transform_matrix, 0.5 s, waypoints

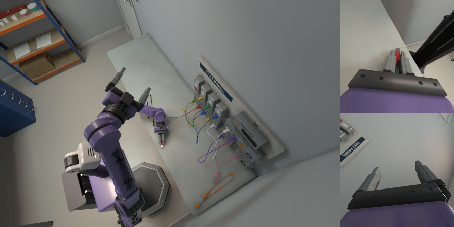R 405 62 784, 71 69 -16, -43 60 68, 94. L 390 99 18, -40 -77 -50, -89 46 0, 15. Base. Camera 388 -331 1235, 12 44 -89, 87 -48 -12
right matrix: -0.562 -0.431 0.706 0.405 0.408 0.598 0.690 0.062 -0.720 0.675 -0.160 0.784; gripper: 0.094
left matrix: -0.232 -0.885 -0.403 0.390 -0.443 0.465 -0.767 0.099 0.866 0.000 -0.500 0.018; gripper: 0.015
base: 0.000 0.000 0.000

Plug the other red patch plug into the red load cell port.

right matrix: -0.562 -0.431 0.706 0.406 0.408 0.598 0.690 0.062 -0.720 0.675 -0.160 0.784
left matrix: -0.226 -0.893 -0.388 0.392 -0.448 0.449 -0.773 0.101 0.865 -0.001 -0.501 0.041; gripper: 0.000
